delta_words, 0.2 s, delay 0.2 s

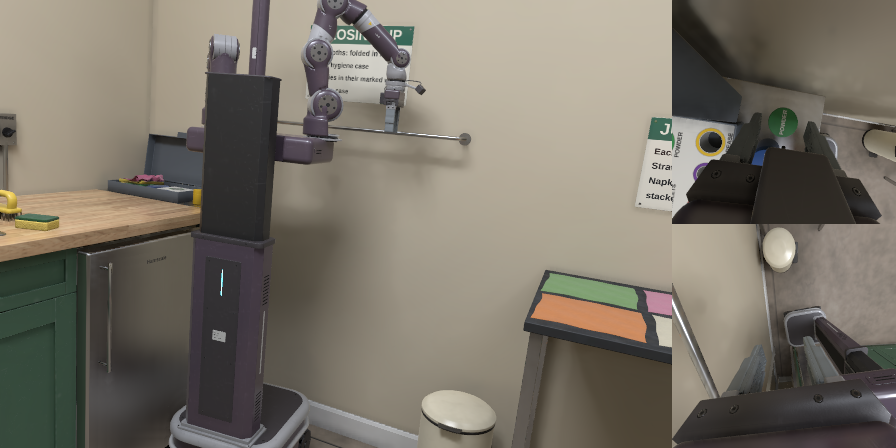R 184 -3 1837, 0 100 0, -31 0 -95, 54. L -436 265 2276, 19 90 40, 90 -1 -43, 62. Base. Camera 1270, 2 18 98, 100 -9 0

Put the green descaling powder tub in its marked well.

R right 0 tipaway 0 L right 6 down 28 away 11 tipaway 0 B500500500
